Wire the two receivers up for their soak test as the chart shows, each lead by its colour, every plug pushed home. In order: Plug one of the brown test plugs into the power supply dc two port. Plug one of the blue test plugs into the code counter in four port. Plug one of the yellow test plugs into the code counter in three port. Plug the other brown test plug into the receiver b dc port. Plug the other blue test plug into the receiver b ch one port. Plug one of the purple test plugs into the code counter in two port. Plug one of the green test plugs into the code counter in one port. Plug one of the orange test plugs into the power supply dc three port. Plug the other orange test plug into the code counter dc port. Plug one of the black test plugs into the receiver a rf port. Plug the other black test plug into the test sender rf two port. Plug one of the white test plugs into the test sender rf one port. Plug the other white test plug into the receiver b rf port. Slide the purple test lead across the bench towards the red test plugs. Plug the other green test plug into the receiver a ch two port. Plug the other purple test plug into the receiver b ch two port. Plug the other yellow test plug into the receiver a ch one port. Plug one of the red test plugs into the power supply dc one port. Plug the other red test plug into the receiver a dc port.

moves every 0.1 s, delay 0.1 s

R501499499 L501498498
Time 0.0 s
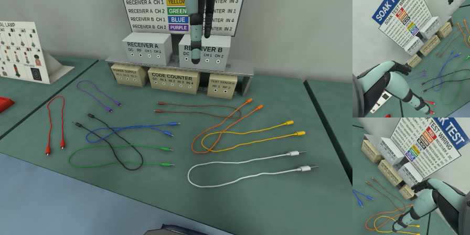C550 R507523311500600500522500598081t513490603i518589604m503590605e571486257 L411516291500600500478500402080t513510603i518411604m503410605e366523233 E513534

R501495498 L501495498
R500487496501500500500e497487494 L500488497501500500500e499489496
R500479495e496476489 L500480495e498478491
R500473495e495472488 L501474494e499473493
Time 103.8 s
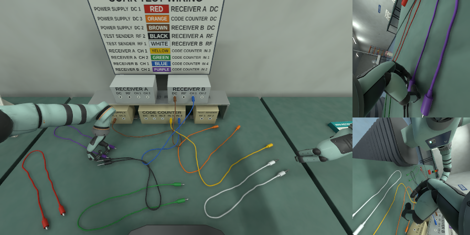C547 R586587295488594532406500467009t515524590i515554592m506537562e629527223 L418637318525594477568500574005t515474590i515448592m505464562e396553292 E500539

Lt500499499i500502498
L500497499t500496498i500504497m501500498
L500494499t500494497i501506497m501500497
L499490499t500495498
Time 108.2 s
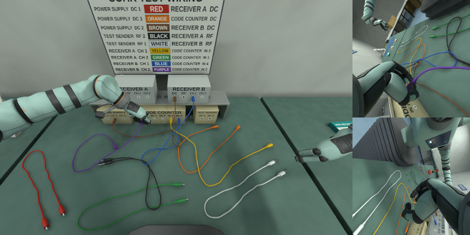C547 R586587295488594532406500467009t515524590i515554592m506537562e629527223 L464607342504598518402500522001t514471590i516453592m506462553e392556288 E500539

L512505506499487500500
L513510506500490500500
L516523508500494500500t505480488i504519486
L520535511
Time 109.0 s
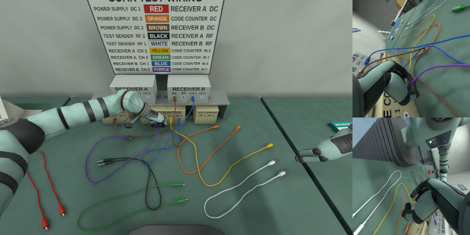C547 R586587295488594531406500467009t515524590i515554592m506537562e629527223 L478626350500599516400500499001t515471590i516453592m506462553e405567295 E500539

L504502505
L501500502
hold
hold
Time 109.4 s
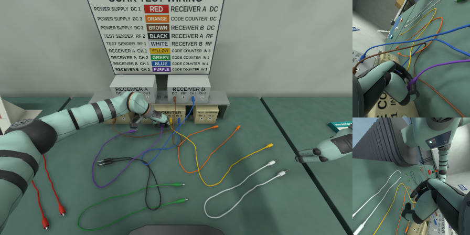C547 R586587295488594532406500467009t515524590i515554592m506537562e629527223 L481629353500599517400500499001t515471590i516453592m506462553e409569296 E500539

hold
hold
L499498502499503500500
L500498505498506500500
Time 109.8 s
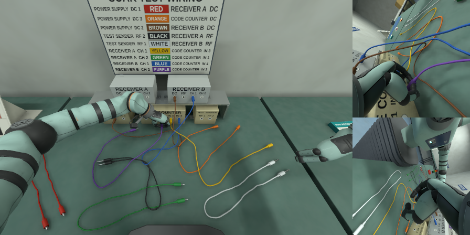C547 R586587295488594532406499467009t515524590i515554592m506537562e629527223 L481629353500599517400500499001t515471590i516453592m506462553e409569296 E500539

L500498506498505500500
L499498507498502500500
L499498506499501500500
L499498504
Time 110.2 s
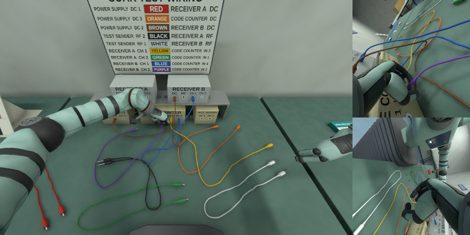C547 R586587295488594532406499467009t515524590i515554592m506537562e629527223 L481629356501599514400500506001t515471590i516453592m506462553e414569298 E500539

L500498503502499500500
L500498502502498500500
L499498501502498500500
L498498501
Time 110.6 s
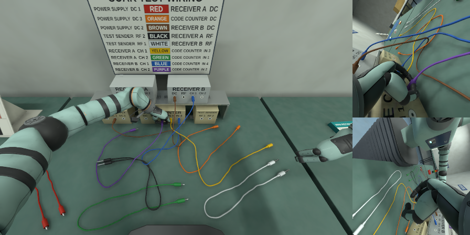C547 R586587295488594532406499467009t515524590i515554592m506537562e629527223 L481628358501599515400500506001t515471590i516453592m506462553e415569299 E500539

L498498500501499499500
hold
hold
L498499502500501501500
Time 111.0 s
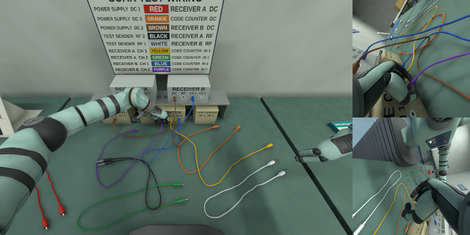C547 R586587295488594532406499467009t515524590i515554592m506537562e629527223 L481628359501599516400501504001t515471590i516453592m506462553e414569299 E500539

L498499503500503501500
L498499504500503500500
L498498505500503500500
L498498505501503500500
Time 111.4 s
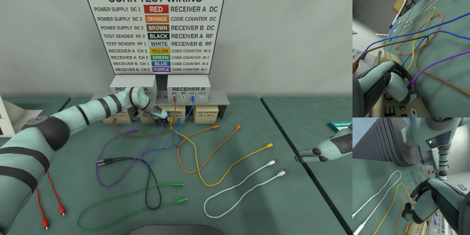C547 R586587295488594532406500467009t515524590i515554592m506537562e629527224 L481629360501599516400500507001t516471590i516453592m506462553e416569300 E500539

L498499506503503500500
L498499506503504500500
L497498507503503500500
L497499508502502500500
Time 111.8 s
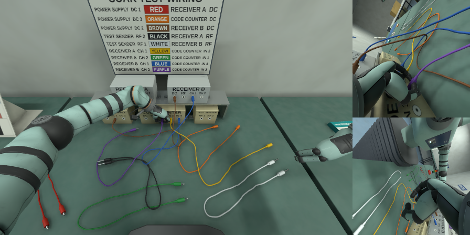C547 R586587295488594532406500467009t515524590i515554592m506537562e629527224 L481629362502598518401500513001t518471590i516452592m506462553e419569301 E500539

L497499508
hold
hold
hold
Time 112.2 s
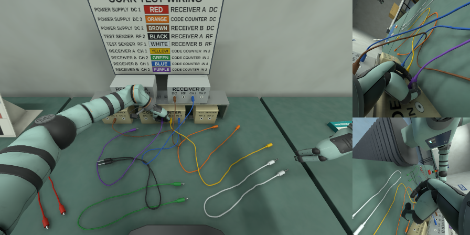C547 R586587295488594532406500467009t515524590i515554592m506537562e629527224 L481629363502598520401499515001t519471590i516452592m506462553e420569301 E500539

hold
L497499503t499490495i502511494
L497498500t499500500i500501500
L496494491t500501500i500499500
L495487483t500502500i500499500
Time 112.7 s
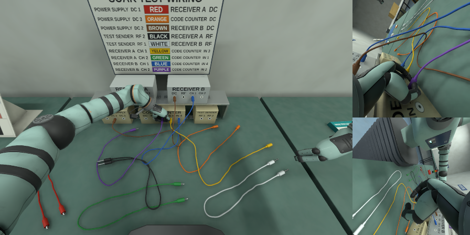C547 R586587295488594532406499467009t515524590i515554592m506537562e629527224 L480628362502598520401499515002t518471591i515451593m506462553e419569301 E500539

L491472478500500499500t501502500i500499499
L488457476t500503500i500498499
L488453477t498503500i499495499m500501504
L491457478499502500500t497502500m500502506
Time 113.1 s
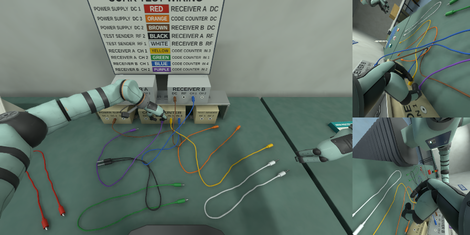C547 R586587294488594532406499467009t515524590i515554592m506537562e629527223 L477615353503598521401499515005t519474590i515449592m506462553e407562297 E500539

L495469478500508500500m500501507
L500482478500513499500t498501500m500500505
L504491475500516499500m500499504
L507496471501518499500
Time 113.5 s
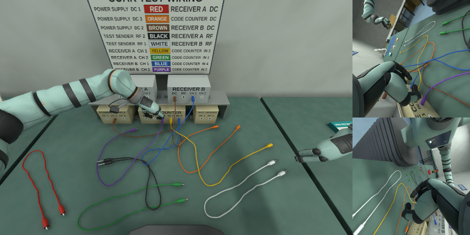C547 R586587295488594531406499467009t515524590i515554592m506537562e629527223 L476603344506597522404500528008t516475590i515446591m506464560e399555294 E500539

L509501469501519499500t499500500
L510505469501519499500
L511507470501519499500
L511507471501519499500
